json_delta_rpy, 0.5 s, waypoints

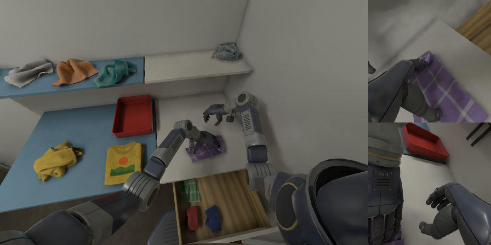R 556 -250 876, 0 5 -100, 65 76 3, 40, tips 15 19 124, 21 74 125, 4 74 125, -12 75 121, -28 76 109. L 456 -194 774, 1 -2 -100, 4 100 -2, 96, tips 13 -2 124, 23 -124 115, 4 -128 120, -14 -125 114, -34 -117 92. Base. Head -10 52. Camera 112 -19 1491, 60 -10 -79, -17 -98 0

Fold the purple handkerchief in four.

{"right": {"position": {"x": 0.2, "y": 0.0, "z": -0.2}, "grip": 0.41, "thumb": {"thumb_x": -0.1, "thumb_y": 0.0, "thumb_z": 0.0}, "index": {"index_x": 0.0, "index_y": -0.2, "index_z": 0.0}, "middle": {"middle_x": 0.0, "middle_y": 0.1, "middle_z": 0.0}, "ring": {"ring_x": 0.0, "ring_y": 0.1, "ring_z": 0.0}, "little": {"little_x": -0.2, "little_y": 0.6, "little_z": -0.5}}, "left": {"position": {"x": -0.8, "y": 2.8, "z": 9.0}, "rotation": {"roll": -0.3, "pitch": 0.2, "yaw": -0.1}, "thumb": {"thumb_x": -1.4, "thumb_y": 3.7, "thumb_z": 0.1}, "index": {"index_x": -0.1, "index_y": -0.3, "index_z": -0.2}, "middle": {"middle_x": 0.0, "middle_y": -0.5, "middle_z": -0.1}, "ring": {"ring_x": 0.1, "ring_y": 0.1, "ring_z": 0.1}, "little": {"little_x": -0.6, "little_y": -1.8, "little_z": -1.9}}, "base": {"forward": -0.1, "left": 0.0, "turn_left": 0.0}}
